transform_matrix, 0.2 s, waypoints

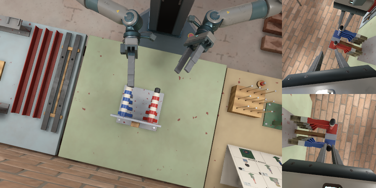R 468 -90 245, 98 19 0, 0 0 100, 21. L 369 95 254, 92 -33 19, 0 -49 -87, 50. Base. Camera 594 -15 1166, -10 -3 -99, -22 98 -1
right matrix: -0.195 -0.005 0.981 0.468 0.981 0.004 0.195 -0.090 -0.005 1.000 0.004 0.245; gripper: 0.021
left matrix: -0.381 -0.003 0.925 0.369 -0.803 -0.495 -0.332 0.095 0.459 -0.869 0.186 0.254; gripper: 0.050
base: 0.000 0.000 0.000

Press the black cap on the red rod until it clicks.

right matrix: -0.193 -0.006 0.981 0.470 0.981 0.006 0.193 -0.090 -0.007 1.000 0.004 0.246; gripper: 0.000
left matrix: -0.377 -0.002 0.926 0.369 -0.802 -0.500 -0.328 0.095 0.464 -0.866 0.187 0.254
